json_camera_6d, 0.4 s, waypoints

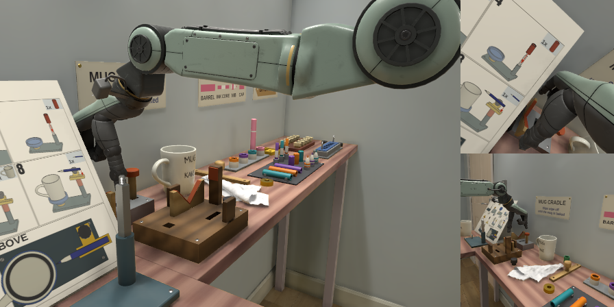R -246 40 630, -9 96 27, -86 -21 47, 76, tips 19 -9 149, 20 121 150, 8 52 90, -13 48 80. Base. Camera 299, 3 -97 -23
{"arm": {"position": [-0.246, 0.040, 0.630], "rotation": [-0.507, 0.186, -0.842, -0.858, -0.209, 0.470], "gripper": 0.076, "thumb": [0.019, -0.009, 0.149], "index": [0.020, 0.121, 0.150], "middle": [0.008, 0.052, 0.090], "ring": [-0.013, 0.048, 0.080]}, "base": [0.000, 0.000, 0.000]}

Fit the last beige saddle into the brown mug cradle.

{"arm": {"position": [-0.248, 0.068, 0.635], "rotation": [-0.507, 0.186, -0.842, -0.857, -0.209, 0.471], "gripper": 0.059, "thumb": [0.019, 0.004, 0.149], "index": [0.020, 0.108, 0.150], "middle": [0.008, 0.053, 0.091], "ring": [-0.013, 0.048, 0.080]}, "base": [0.000, 0.000, 0.000]}
